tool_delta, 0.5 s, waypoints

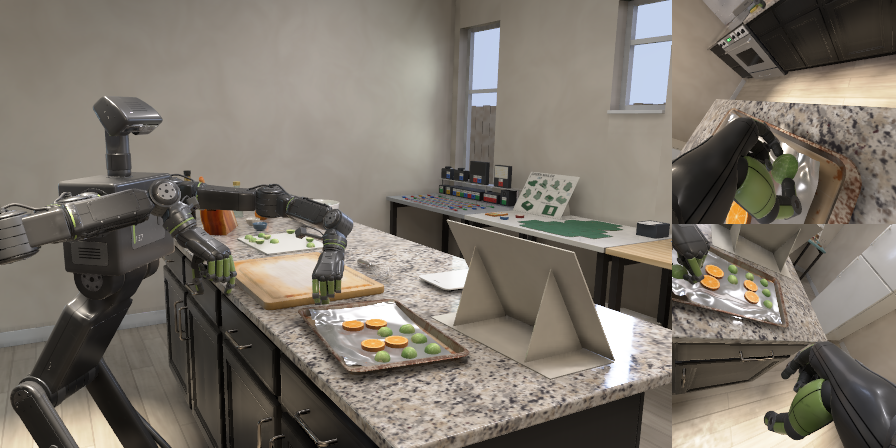R -263 364 1209, -1 100 0, 97 0 -24, 30, tips 15 15 125, 15 78 125, 7 44 74, -9 41 66, -21 39 60. L -35 481 1457, 0 100 -1, 25 1 97, 18, tips 17 -23 107, 18 -68 108, 6 -44 67, -10 -41 60, -21 -40 54. Base. Camera 534, 0 18 98, 100 0 0

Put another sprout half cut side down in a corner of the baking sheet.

R499500500500500500499t500500500m500500499r500500500l500500499 L498499544500500500498t500499500i500501500m500500500r500500500l500500500 B500500500
